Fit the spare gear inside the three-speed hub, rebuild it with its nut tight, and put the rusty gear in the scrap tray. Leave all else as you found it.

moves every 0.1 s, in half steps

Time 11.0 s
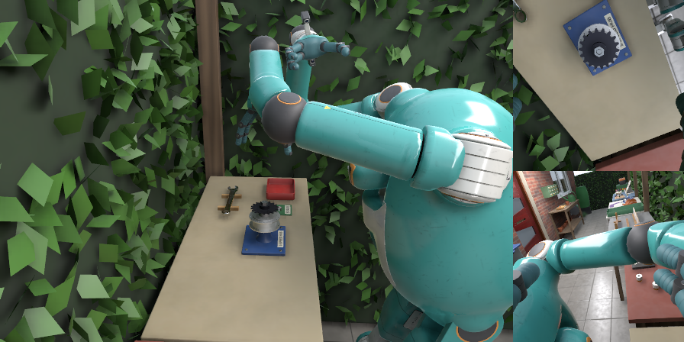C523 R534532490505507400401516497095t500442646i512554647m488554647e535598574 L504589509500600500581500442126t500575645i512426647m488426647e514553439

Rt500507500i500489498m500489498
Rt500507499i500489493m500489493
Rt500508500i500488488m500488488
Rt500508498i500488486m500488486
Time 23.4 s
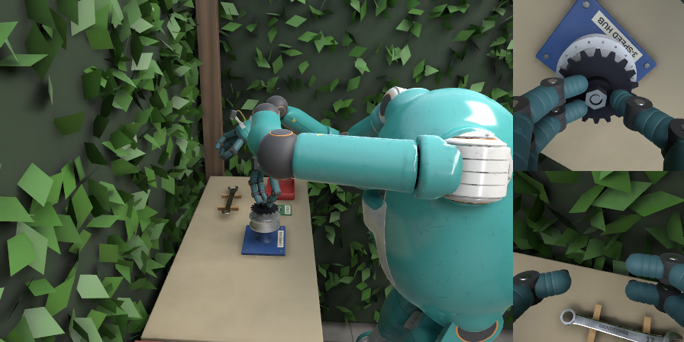C523 R469617561422560484480500598040t500471630i512528630m488528630e576620590 L505630510500600500558500419017t500518645i512484647m488484647e511570435

Lt500496500i500506500m500502500
Lt500496501i500506500m500500499
Lt500496501i500501500
Lt500499499i500503498m500502499
Lt500494497i500507497m500506499
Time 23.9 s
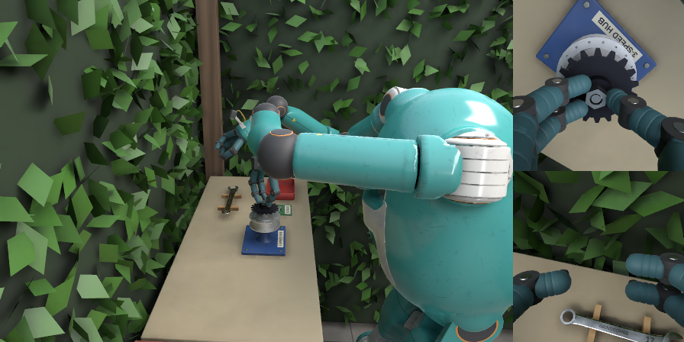C523 R469617561422560484480500598040t500471630i512528630m488528630e576620590 L505630510500600500558500419013t500514646i512485648m488484646e511570435

Lt500490495i500511496m500510498
Lt500492497i500509497m500508498
L500500500500492500500t500491496i500510496m500509497
L500500500500454500500t500490496i500511496m500510497
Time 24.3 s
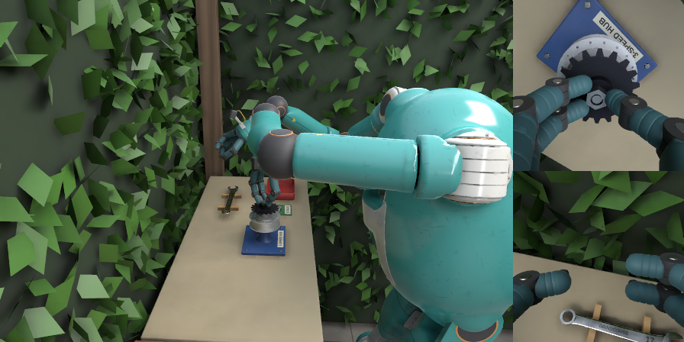C523 R469617561422560484480500598040t500471630i512528630m488528630e576620590 L505630510500600501560501420011t500514645i512487647m488485647e511570435

L500500500500414500500t500491496i500510496m500509497e501508503
L500500500499394502500t500492497i500509497m500508497
L501500498499388502500t500491496i500509496m500509496
L501500498500390500500t500490496i500510496m500510496
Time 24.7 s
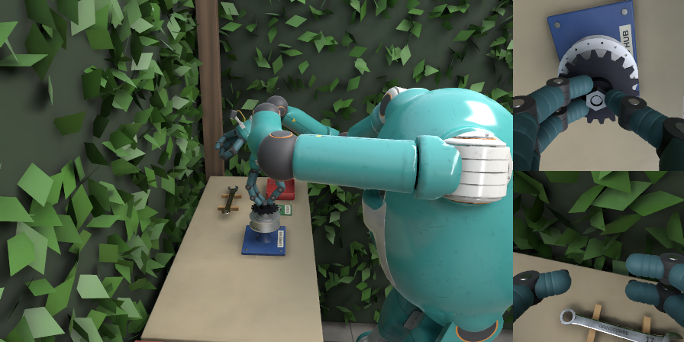C523 R469617561422560484480500598040t500471630i512528630m488528630e576620590 L505630510499600500596501470011t500514645i512487647m488485647e511571435

L501500498500390500500t500489495i500511496m500511496
L501500498500390500500
L501500498500390500500
L503500499500390500500
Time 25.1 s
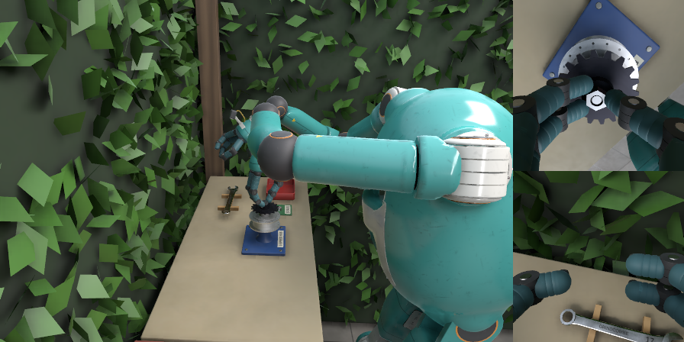C523 R469617561422560484480500598040t500471630i512528630m488528630e576620590 L505630510499600500581500559011t500514645i512487647m488485647e511571436

L503500499500390500500
L503500499500390500500
L503500499501390498500e499512502
L502500501501390498500
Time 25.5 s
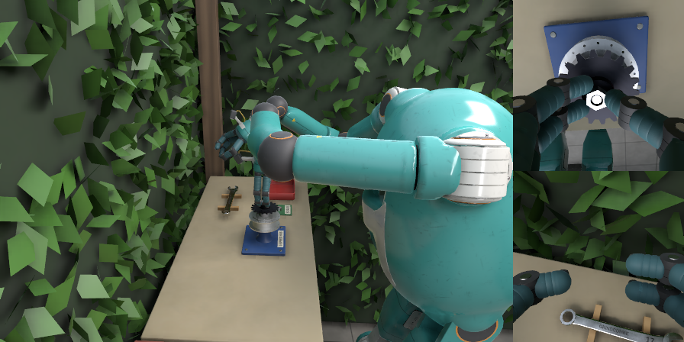C523 R469617561422560484480500598040t500471630i512528630m488528630e576620590 L504630510499600499521501598010t500514645i512487647m488485647e512572436

L502500501502390501500
L503500502502390501500
L503500502502390501500
L503500502502390501500
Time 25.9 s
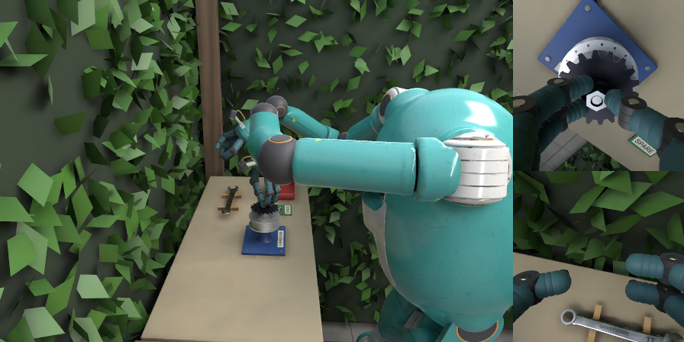C523 R469617561422560484480500598040t500471630i512528630m488528630e576620590 L504630510500600500442500581010t500514645i512488647m488485647e511573436

L503500502502390501500
L502500504502390501500
L502500504502390501500
L501500503502390501500
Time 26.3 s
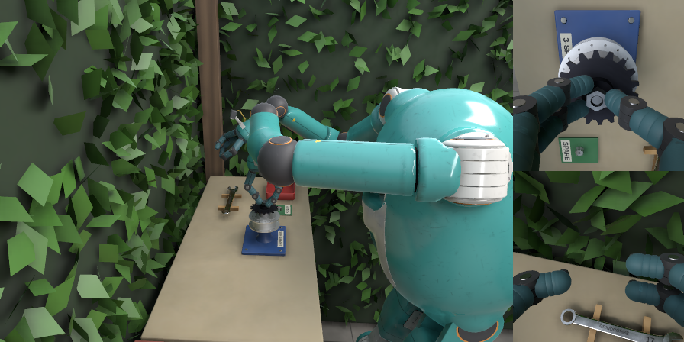C523 R469617561422560484480500598040t500471630i512528630m488528630e576620590 L504630509501600499400501502010t500514645i512488647m488485647e511574436

L501500503503390502500e501514498
L501500503502390504500
L501500503501390503500
L500500504501390503500
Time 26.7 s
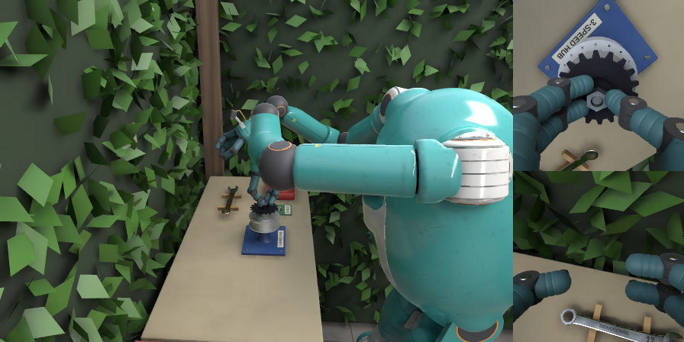C523 R469617561422560484480500598040t500471630i512528630m488528630e576620590 L505630509500600500431500428010t500514645i512488647m488485647e512576435

L499500502502398501500t500492497i500508497m500508497
L499500502502438501500t500497499i500503499m500503499
L496500502499482502500t500501500i500499500m500499500
L497500501499506502500t500502500i500497500m500497500
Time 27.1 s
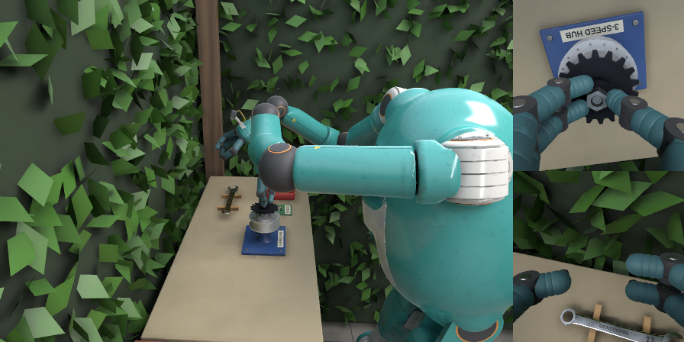C523 R469617561422560484480500598040t500471630i512528630m488528630e576620590 L505630509500600500472500404011t500514645i512488647m488485647e512577435

L499500502500522500500t500503500i500496500m500496500
L499502502500560500500t500504500i500496500m500495500
L499500502500596500500t500505500i500494500m500497500
L499500502499610497500t500503500i500496499
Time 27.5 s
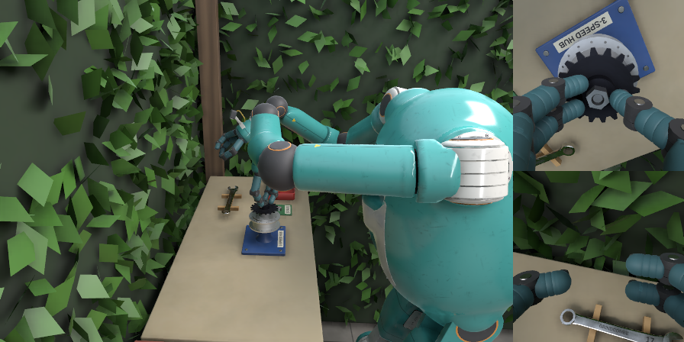C523 R469617561422560484480500598040t500471630i512528630m488528630e576620590 L505630510500600500442500418019t500518645i512483647m488481647e512576435

L499500502499614497500
L499500502500614500500
L499500502500612500500
L500500500498614499500m500501499
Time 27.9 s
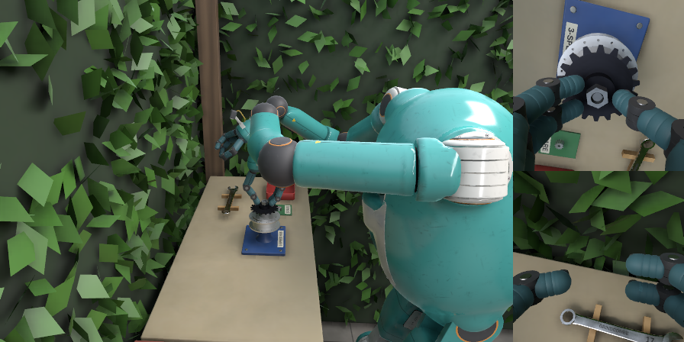C523 R469617561422560484480500598040t500471630i512528630m488528630e576620590 L504630510500600500400500501023t500520645i512480646m488480647e512574436

L500500500498614499500
L499500502501614498500
L501500503501614498500
L502500501498614499500
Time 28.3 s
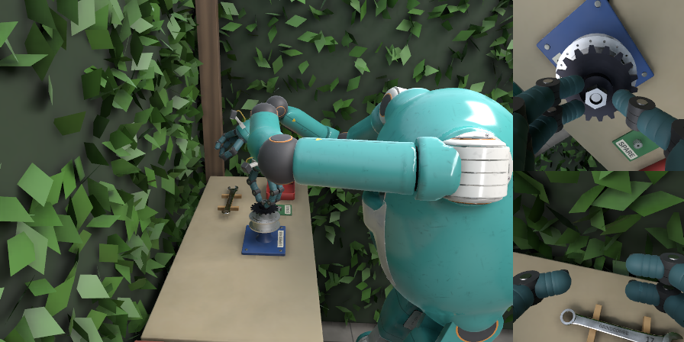C523 R469617561422560484480500598040t500471630i512528630m488528630e576620590 L504630510500600500428500569023t500520645i512480646m488481646e512572436

L502500501498614499500
L502500501501614498500e498504499
L503500499501614498500
L501500498500614500500
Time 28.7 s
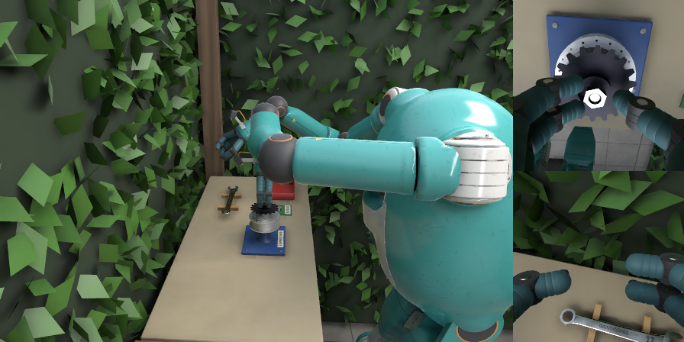C523 R469617561422560484480500598040t500471630i512528630m488528630e576621590 L505630510500600500517500599023t500520645i512480646m488481646e511572436

L501498498500614500500
L503500499498616499500
L503500499498616499500
L500500500499614497500
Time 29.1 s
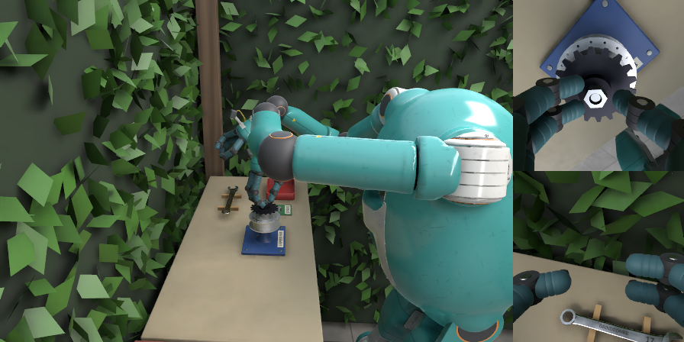C523 R469617561422560484480500598040t500471630i512528630m488528630e576620590 L505630510500600500586501551023t500520645i512480646m488481646e511571436

L501500498499614497500
L501500498500614500500
L501500498500616500500
L499500497499614497500
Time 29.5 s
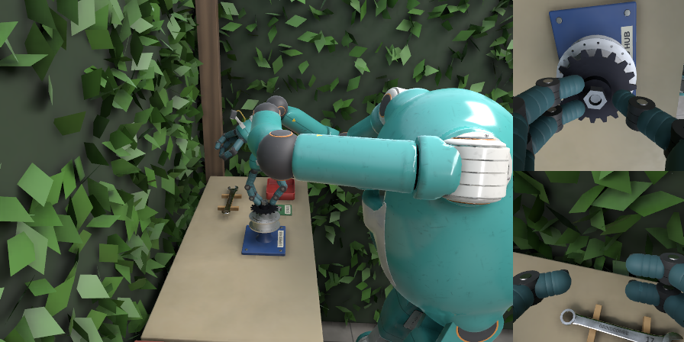C523 R469617561422560484480500598040t500471630i512528630m488528630e576620590 L505630510499600500598501478023t500520645i512480646m488481646e511570435

L498500499499606497500
L498500499500566500500
L500500500500524500500
L500500500
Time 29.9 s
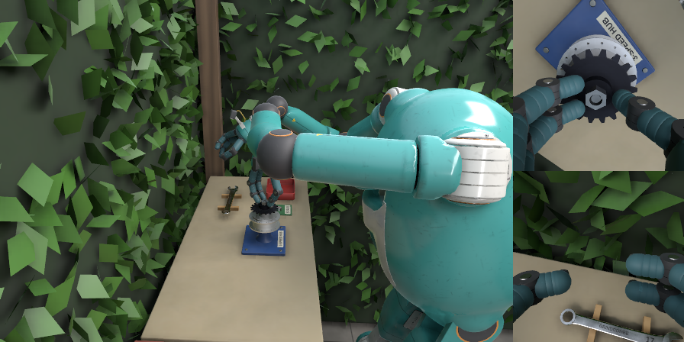C523 R469617561422560484480500598040t500471630i512528630m488528630e576620590 L505630510500600500566500425023t500520645i512480646m488481646e511570435

hold
Lt500497500i500504500m500503500
Lt500496500m500504500
Lt500496500i500505500
Lt500496500i500505500m500504500
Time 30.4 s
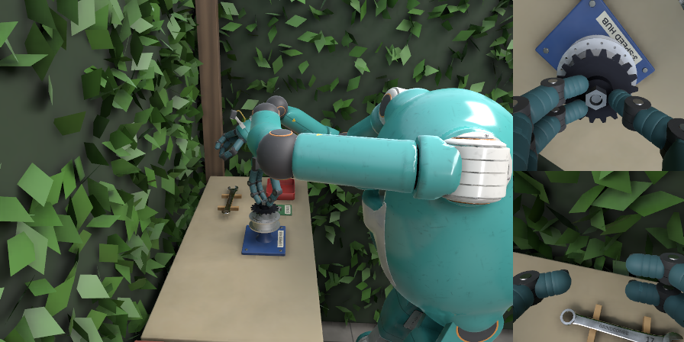C523 R469617561422560484480500598040t500471630i512528630m488528630e576620590 L505630510500600500566500425016t500517645i512484646m488484646e511570435

Lt500496500i500505500m500504500
Lt500496500i500505500m500499500
Lt500501500i500501500m500501500
Lt500496498i500504498m500504498
Lt500492497i500507497m500507498
Lt500493497
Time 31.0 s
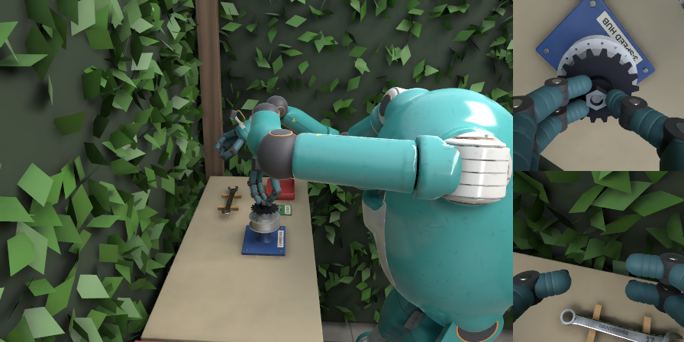C523 R469617561422560484480500598040t500471630i512528630m488528630e576620590 L505630510500600500566500425011t500514645i512486647m488485646e511570435

L500500500500492500500t500492497m500507498
L500500500500452500500i500507497
L502500501500410500500m500508497
L502500501499390502500i500508497e502508501
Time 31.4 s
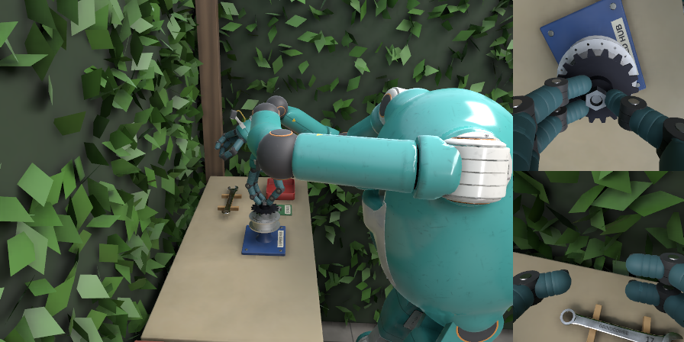C523 R469617561422560484480500598040t500471630i512528630m488528630e576620590 L505630510500600500593500462011t500514645i512486647m488485647e511570435

L502500501499386502500t500491497m500509497
L502500501502386501500t500491496i500509496
L500500500502386501500t500489495i500510496m500510496
L500500500500386500500
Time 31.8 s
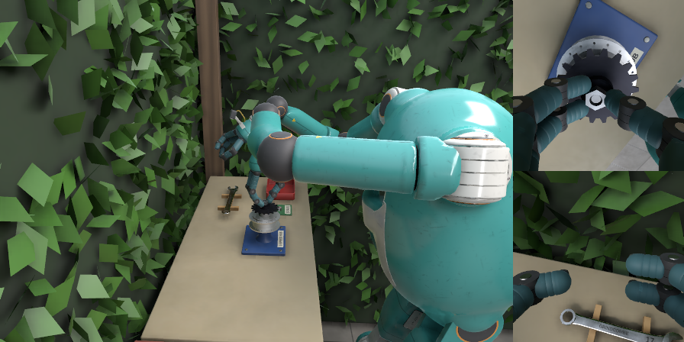C523 R469617561422560484480500598040t500471630i512528630m488528630e576620590 L505630510500600500589500546011t500513645i512486647m488485647e511571435

L500500500500386500500
L500500500500388500500
L500500500500386500500
L500498500500386500500
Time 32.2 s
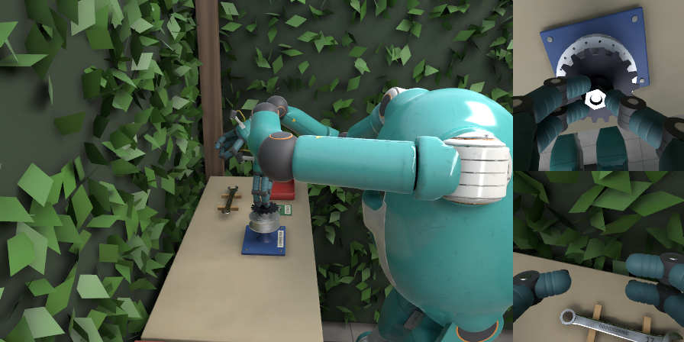C523 R469617561422560484480500598040t500471630i512528630m488528630e576620590 L505630510500600499523501597011t500513645i512485647m488485646e511571436

L499498502502386501500
L500500500502386501500
L500500500502386501500e501510498
L500500500502386501500
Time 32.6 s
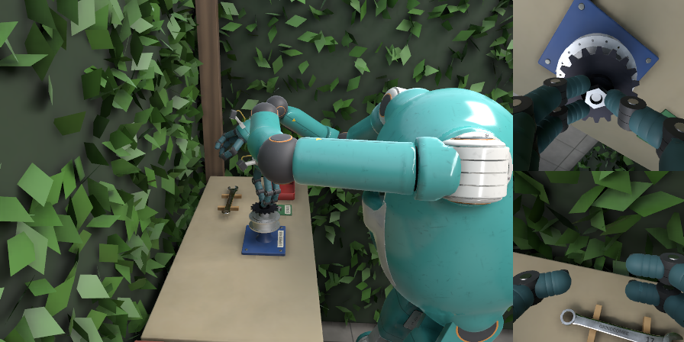C523 R469617561422560484480500598040t500471630i512528630m488528630e576620590 L505630510500600500451500587011t500513645i512485647m488485646e512572436

L498500499499386502500
L498498499500388500500
L499498497502386501500
L499500497501386503500t500491496i500510496m500507497
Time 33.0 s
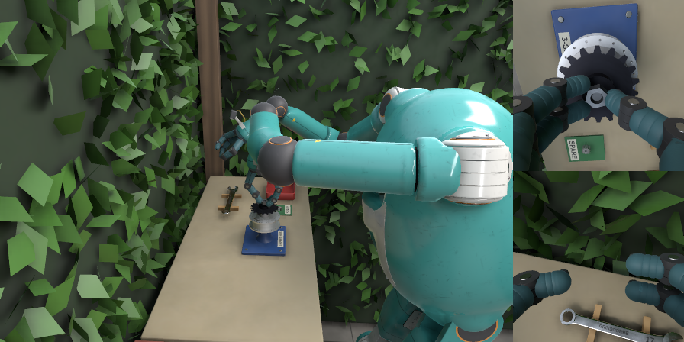C523 R469617561422560484480500598040t500471630i512528630m488528630e576620590 L504630510501600500400501509011t500513645i512485647m488486646e512573436

L501500498501386503500t500492497i500509497m500506498
L501500498501386503500t500491496i500510496m500507498
L501500498500386500500t500492497i500508497m500505498e499512497
L503500499500386500500
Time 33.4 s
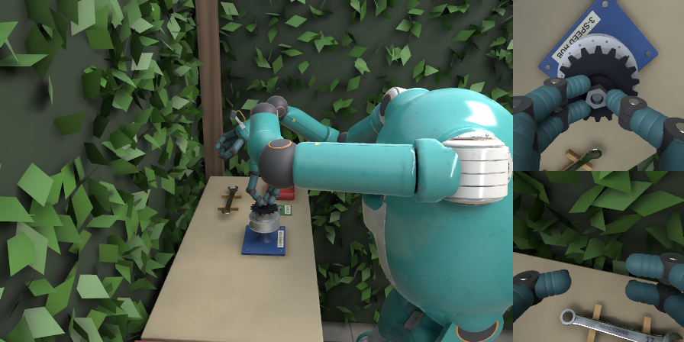C523 R469617561422560484480500598040t500471630i512528630m488528630e576620590 L504630510500600500421500438011t500514645i512485647m488486646e512575435

L503498499502394501500t500494498i500506498m500504499
L503498499501436503500t500498499i500502499m500502499
L502500501500482500500t500501500i500499500m500499500
L502500501500508500500t500502500i500497500m500498500
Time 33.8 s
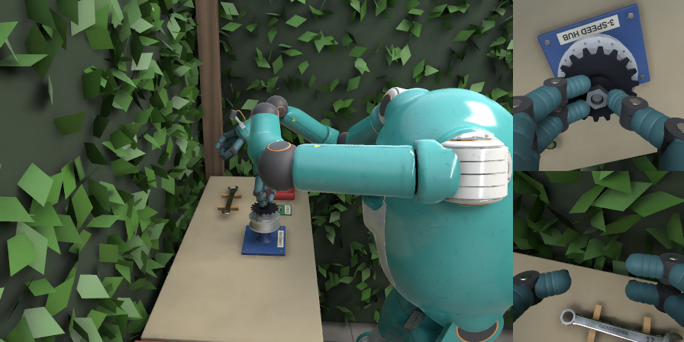C523 R469617561422560484480500598040t500471630i512528630m488528630e576620590 L505630509500600501459500409013t500515645i512485647m488486646e511576435

L500500500500524500500t500503500i500496500m500496500
L500500500498560499500t500503500i500495500
L499500502498594499500
L499500502500610500500t500502500m500498500
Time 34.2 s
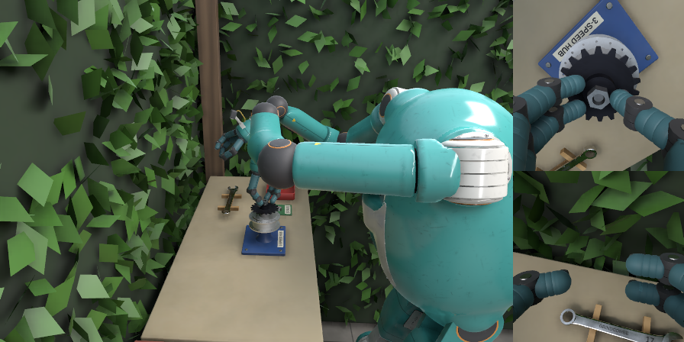C523 R469617561422560484480500598040t500471630i512528630m488528630e576620590 L505630510500600500419500442020t500519645i512480647m488482646e511575435

L497500501500614500500t500502500
L497500501498614499500t500501500
L499500502498614499500t500501500
L501500503499614497500
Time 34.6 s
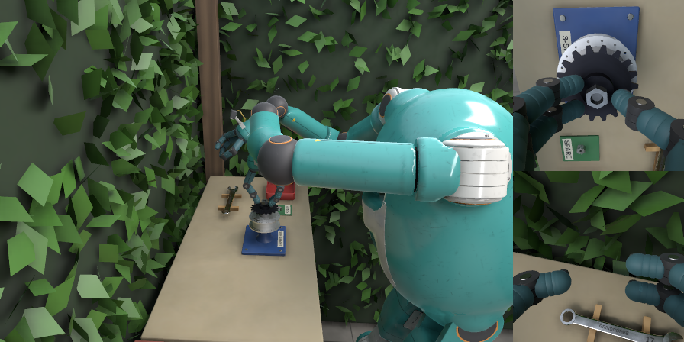C523 R469617561422560484480500598040t500471630i512528630m488528630e576620590 L504630510500600500403500524022t500520645i512480647m488481646e511573436

L501500503499612497500i500501500
L502500501500614500500
L502500501500614500500
L500500500499616497500
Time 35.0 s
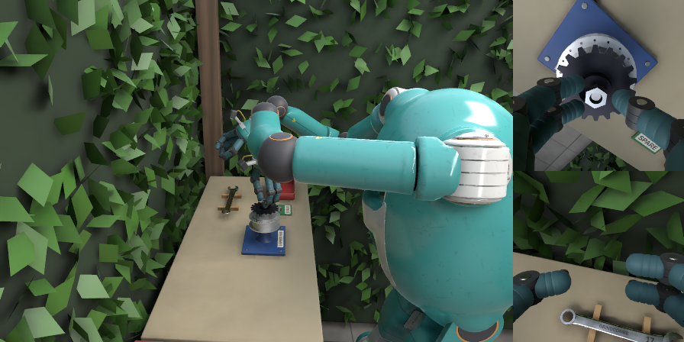C523 R469617561422560484480500598040t500471630i512528630m488528630e576620590 L505630510500600500455500589022t500520645i512481647m488481646e511572436

L502500501499616497500
L502500501500614500500
L503500499500614500500e499504497
L501500498501614498500
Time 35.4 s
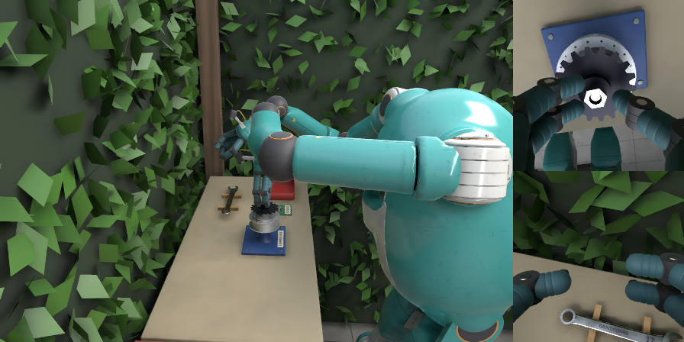C523 R469617561422560484480500598040t500471630i512528630m488528630e576620590 L505630510500600500539500592022t500520645i512481647m488481646e511571436

L501500498499614497500
L501500498498614499500
L503500499500614500500
L501500498501614498500
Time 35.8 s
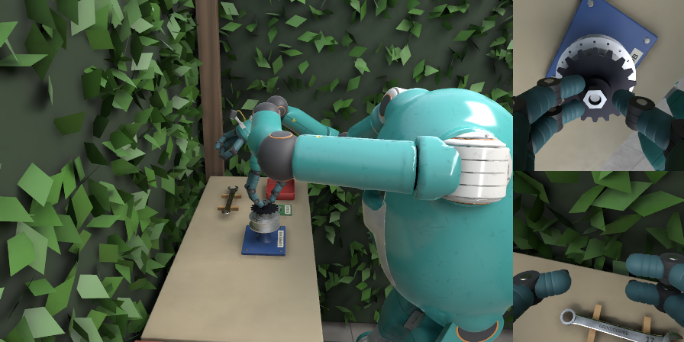C523 R469617561422560484480500598040t500471630i512528630m488528630e576620590 L505630510500600500595500530022t500520645i512481647m488481646e511571436

L499500497499614497500
L499500497498616499500
L500500500500616500500
L500500500501614498500
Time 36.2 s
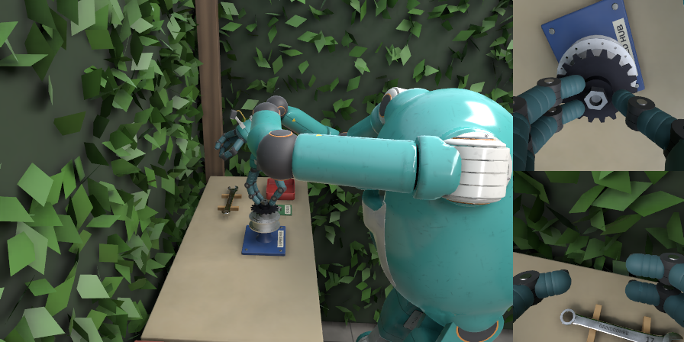C523 R469617561422560484480500598040t500471630i512528630m488528630e576620590 L505630510500600500590500456022t500520645i512481647m488481646e511570435

L499500497498606499500
L498500499500566500500
L500500500500524500500
hold
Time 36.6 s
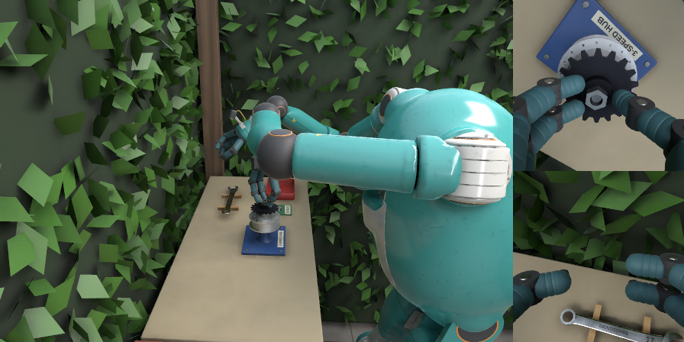C523 R469617561422560484480500598040t500471630i512528630m488528630e576620590 L505630510499600500557501418022t500520645i512481647m488481646e511570435

hold
Lt500496500i500505500m500504500
Li500506500
Lt500496500m500504500
Lt500496500i500506499m500505500
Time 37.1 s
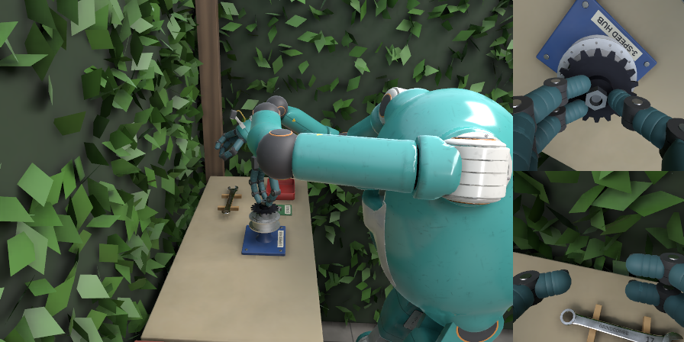C523 R469617561422560484480500598040t500471630i512528630m488528630e576620590 L505630510499600500557500418014t500516645i512486647m488484647e511570435

Lt500496500i500503500m500499500
Lt500496501i500501500m500499500
Lt500498499i500503499m500502499
Lt500495497i500507497m500506498
Lt500491495i500510496m500510497
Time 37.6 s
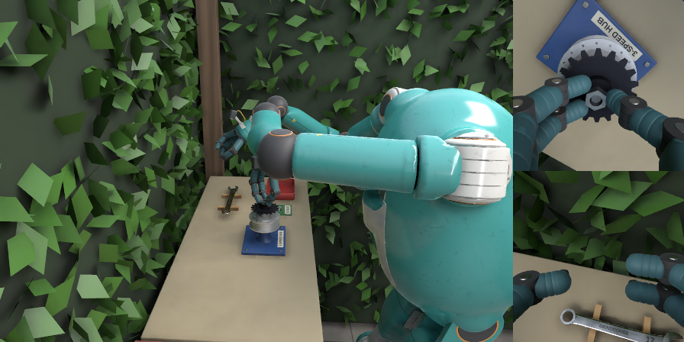C523 R469617561422560484480500598040t500471630i512528630m488528630e576620590 L505630510499600500557501418012t500514645i512486647m488484647e511570435

Lt500488494i500512495m500511496
L500500500500492500500t500489495
L500500500500454500500
L500500500500412500500
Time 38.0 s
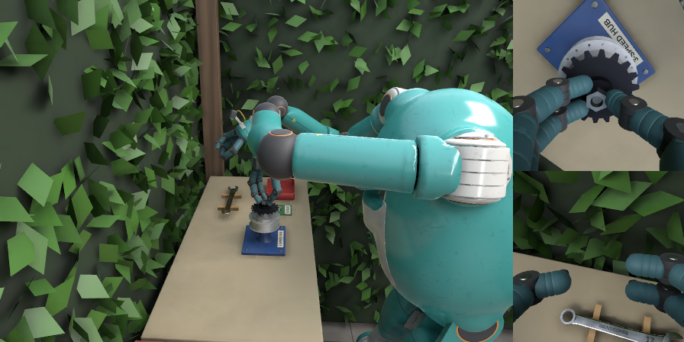C523 R469617561422560484480500598040t500471630i512528630m488528630e576620590 L505630510499600501568501426011t500514645i512487647m488484646e511570435

L500500500500392500500
L499500497500390500500
R501500498 L499500497500390500500e502508501
L501500498500388500500
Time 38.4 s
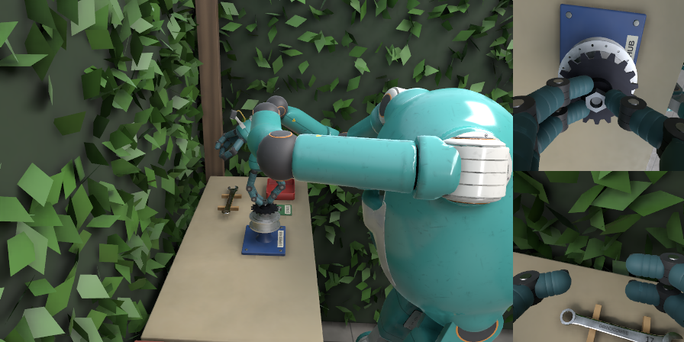C523 R469617561422560484480500598040t500471630i512528630m488528630e576620590 L505630511500600501600500510010t500513644i512488647m488486646e511571435

L501498498500388500500
L501498498498390499500
L501500498498390499500
L503498499500388500500
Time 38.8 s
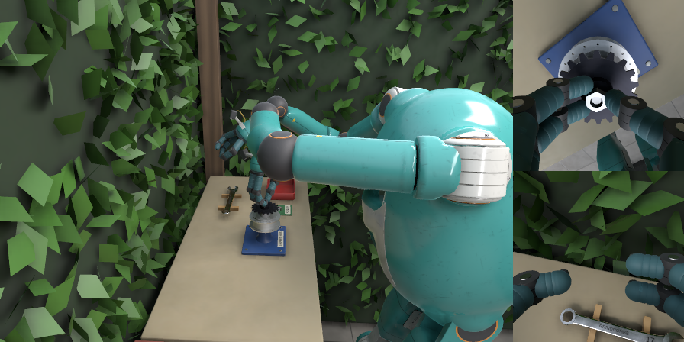C523 R469617561422560484480500598040t500471630i512528630m488528630e576620590 L504630510500600500568500573010t500513644i512487647m488486646e511571436

L503498499500390500500
L503498499500390500500
L504498500500388500500
L504498500500390500500e500510500
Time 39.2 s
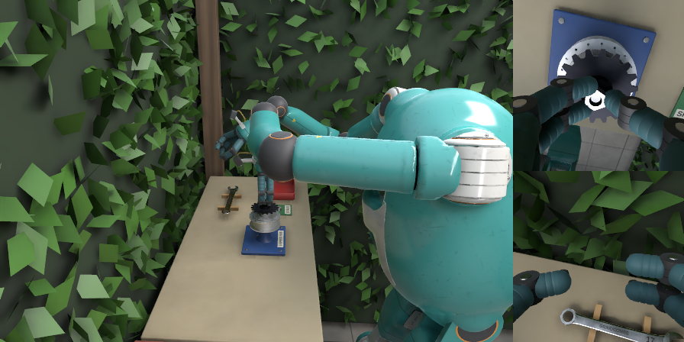C523 R469617561422560484480500598040t500471630i512528630m488528630e576620590 L504630510500600500481500598006t500513644i512491645m488487645e512571436

L501498498502390501500t500489495i500505498
L503498499502390501500m500507498
L502498501500390500500
L502498501500390500500
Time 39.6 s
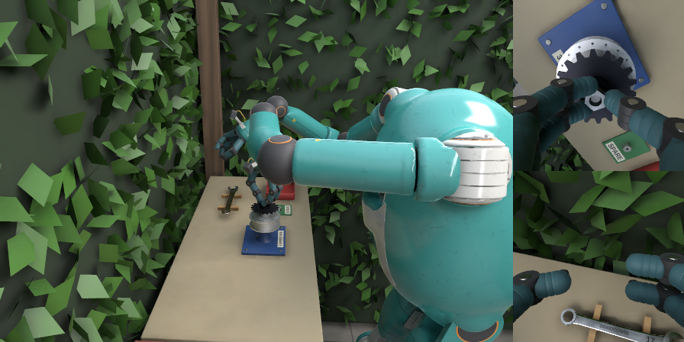C523 R469617561422560484480500598040t500471630i512528630m488528630e576620590 L504630510500600500415500552006t500513644i512491645m488487646e511573436

L503498499500392500500
L503498499501390503500
L503498502501388503500
L503498502502390501500
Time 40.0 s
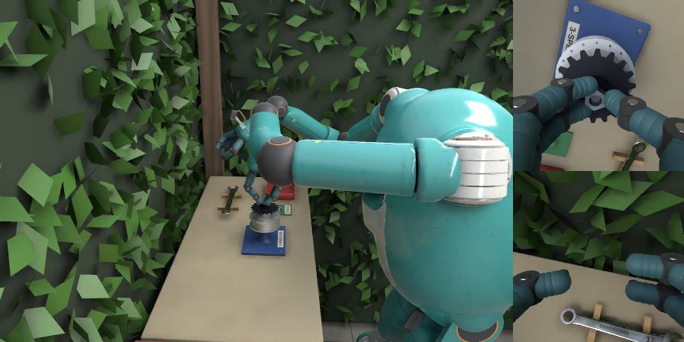C523 R469617561422560484480500598040t500471630i512528630m488528630e576621590 L504629509500600500404500472006t500513644i512491645m488488646e511573435

L503498502502392501500
L503498502502390501500
L503498502500390500500e502512501
L502498504500398500500t500491497i500504499m500506498
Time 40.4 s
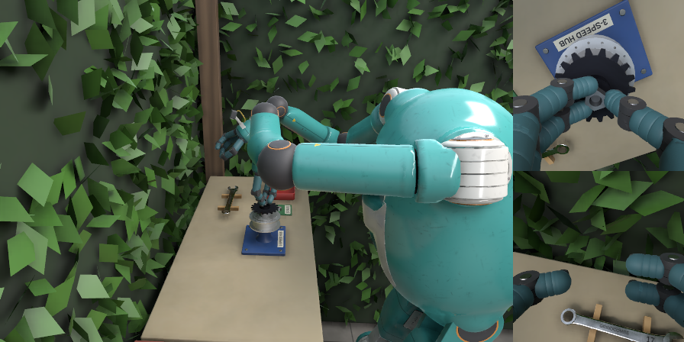C523 R469617561422560484480500598040t500471630i512528630m488528630e576621590 L505629509500600500455500411006t500513644i512491645m488488646e511575435

L501498503502440501500t500497499i500501500m500502500
L501498503502484501500t500501500i500499500m500499500
L499500502500508500500t500502500i500498500m500498500
L499500502500522500500t500503500i500496500m500496500
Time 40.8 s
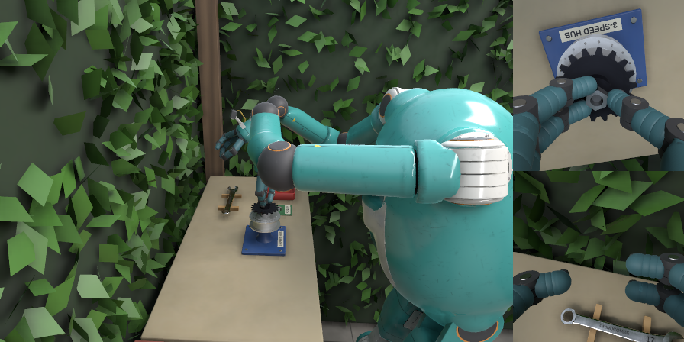C523 R469617561422560484480500598040t500471630i512528630m488528630e576621590 L505629509500600500466500406010t500516645i512490645m488486646e511576435

L499500502500558500500t500503499i500495500m500495500
L497500501498594499500t500503499
L497500501498612499500m500498500
L499500502498616499500t500501500i500496500m500499500
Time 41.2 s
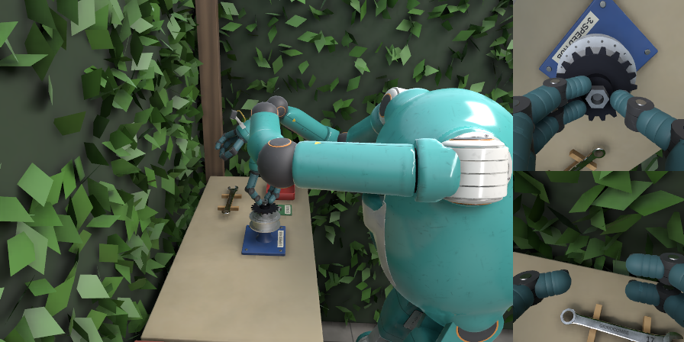C523 R469617561422560484480500598040t500471630i512528630m488528630e576621590 L504629510500600500413500450018t500519644i512486645m488482646e511574435

L499500502499614497500t500501501i500496501m500499500
L501500503501614498500i500496501
L501500503500614500500t500501501
L500500500500614500500
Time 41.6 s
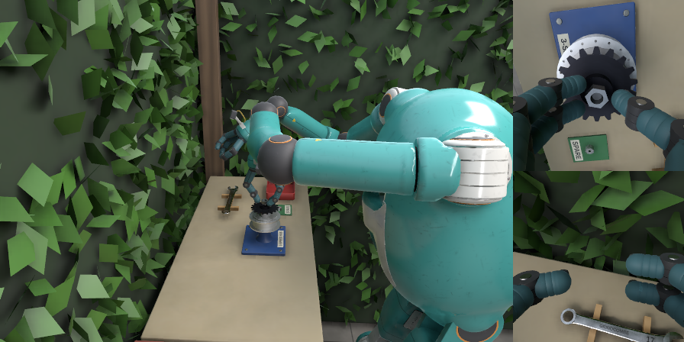C523 R469617561422560484480500598040t500471630i512528630m488528630e576621590 L504629510500600500406500534021t500520645i512482646m488481646e511573436

L502500501498614499500i500499500m500499500
L500500500498614499500i500499500
L502500501499614497500
L502500501501614498500
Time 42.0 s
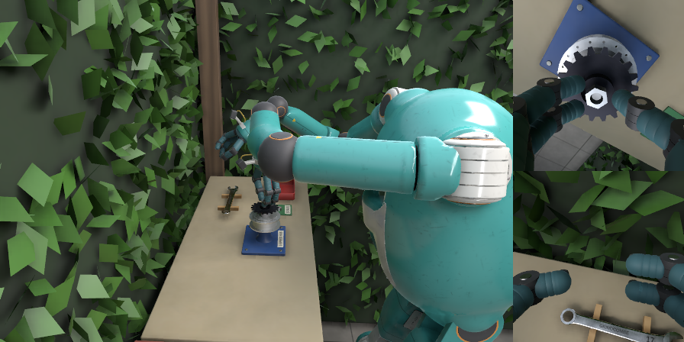C523 R469617561422560484480500598040t500471630i512528630m488528630e576621590 L505629510500600499455501589022t500520645i512481646m488481646e511572436

L502500501500614500500t500501500
L500500500500614500500
L502500501499614497500
L503498499498614499500
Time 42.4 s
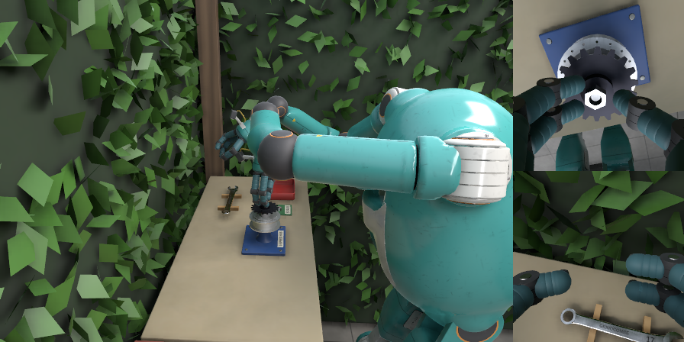C523 R469617561422560484480500598040t500471630i512528630m488528630e576621590 L505629510500600500538500592023t500521645i512481646m488481646e511571436

L503498499500614500500e499504497
L501500498501614498500
L501502498499616497500
L501500498498614499500
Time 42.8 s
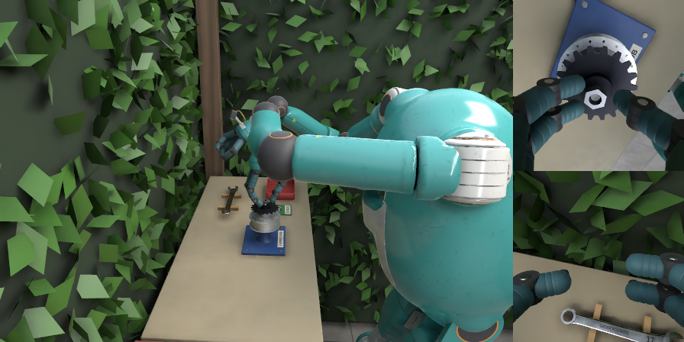C523 R469617561422560484480500598040t500471630i512528630m488528630e576621590 L505629510500600500595500530023t500521645i512481646m488481646e511571436

L501500498500614500500
L499500497501614498500
L498500499498614499500
L498500499498606499500
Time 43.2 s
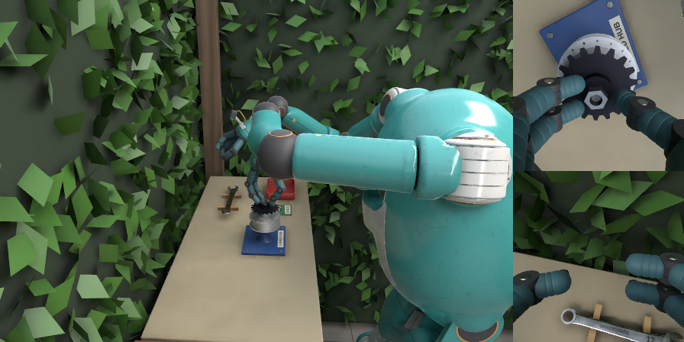C523 R469617561422560484480500598040t500471630i512528630m488528630e576621590 L505629510499600500579500439023t500521645i512481646m488481646e511570435

L500500500500566500500
L499500497500524500500
hold
L500500500
Lt500496500i500504500m500503500
